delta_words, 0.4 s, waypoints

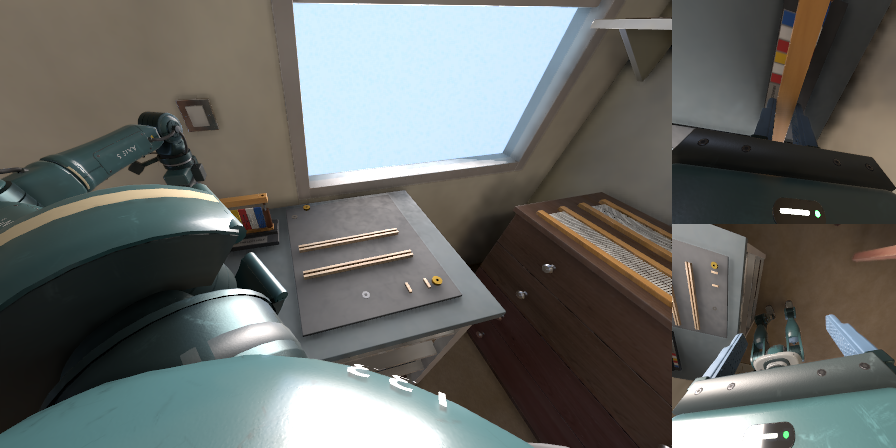R 363 81 56, 0 100 0, 68 0 -73, 110. L -384 381 505, 0 100 -1, -23 1 97, 22. Base. Head 47 42. Camera 554, 0 67 74, 100 0 0

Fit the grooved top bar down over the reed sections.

R right 0 L left 4 down 1 away 3 tipaway 0 close 22 B500500500
